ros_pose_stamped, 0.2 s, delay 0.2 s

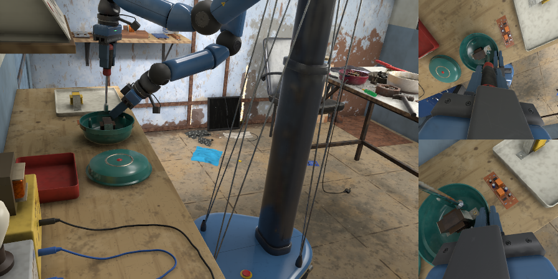R 531 -178 857, 65 -28 -71, -42 -91 -2, 11. L 555 -148 1046, 6 0 -100, -60 -80 -3, 30. Base. Camera 710 1100 1350, -36 -84 -41, -93 36 8
right_pose: {position: {x: 0.5312, y: -0.1782, z: 0.8565}, orientation: {x: 0.901, y: -0.200, z: 0.377, w: 0.074}}
right_gripper: {position: 0.0108}
left_pose: {position: {x: 0.5555, y: -0.1484, z: 1.0460}, orientation: {x: -0.948, y: 0.318, z: -0.028, w: 0.009}}
left_gripper: {position: 0.0299}
base: {forward: 0.0000, left: 0.0000, turn_left: 0.000}

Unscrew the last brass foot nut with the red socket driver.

right_pose: {position: {x: 0.5311, y: -0.1784, z: 0.8563}, orientation: {x: 0.903, y: -0.198, z: 0.373, w: 0.081}}
right_gripper: {position: 0.0001}
left_pose: {position: {x: 0.5553, y: -0.1475, z: 1.0459}, orientation: {x: -0.751, y: 0.660, z: -0.022, w: 0.020}}
left_gripper: {position: 0.0000}
base: {forward: 0.0001, left: 0.0001, turn_left: 0.000}
